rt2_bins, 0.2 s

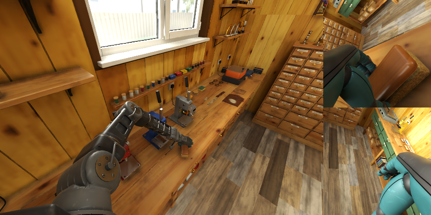R 529 38 627, 0 0 -100, 100 0 0, 96, tips 15 -12 123, 21 106 124, 4 106 125, -13 107 122. L 453 654 39, 10 36 -93, -96 28 0, 49, tips 16 -15 124, 21 -79 126, 4 -79 125, -13 -79 122. Base. Head 80 37. Camera 175 86 863, 14 79 -60, 98 -17 0

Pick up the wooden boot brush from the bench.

0 128 128 128 128 128 128 0 128 128 128 128 128 128 128 128 128 128 128 128 128 128 128 128 128 128 165 128 128 128 128 129 128 128 130 128 128 128 128 128 128 128 128 128
